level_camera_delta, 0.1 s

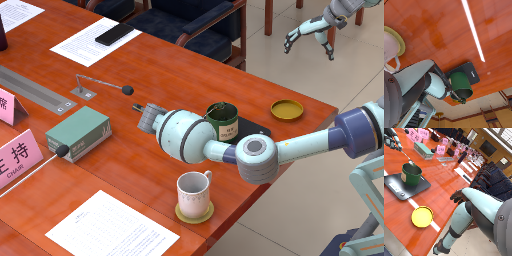R 309 1076 1661, 1 100 0, -92 1 40, 96, tips 15 -21 117, 21 115 119, 4 116 120, -13 115 117. L -41 1144 1433, 60 13 79, -5 -98 20, 0, tips 16 -41 123, 17 -53 125, 7 -45 63, -10 -44 56. Camera 2041, -3 63 78, 100 5 0

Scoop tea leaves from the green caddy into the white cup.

R500500500t500499500i500500500r500499501 L497500482500498500501t504482492i502518492r500500500
